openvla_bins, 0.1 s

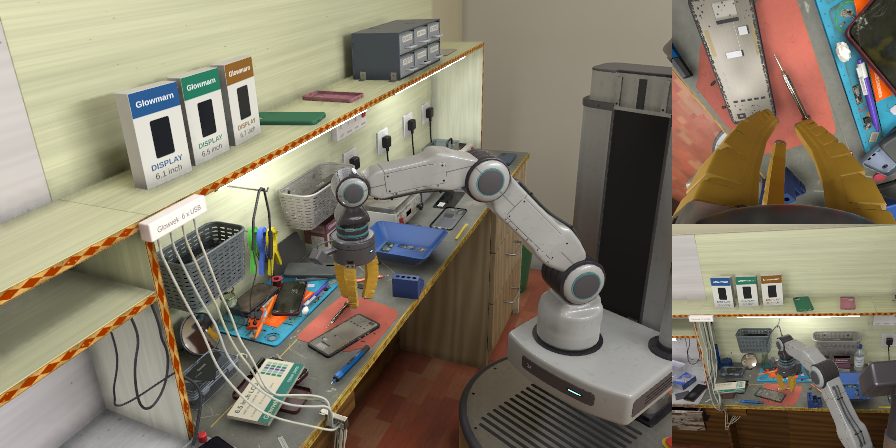R 43 154 1251, 7 91 40, -75 -22 62, 26. Camera 682, -8 -91 -40

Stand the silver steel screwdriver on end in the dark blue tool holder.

126 127 130 127 115 124 63
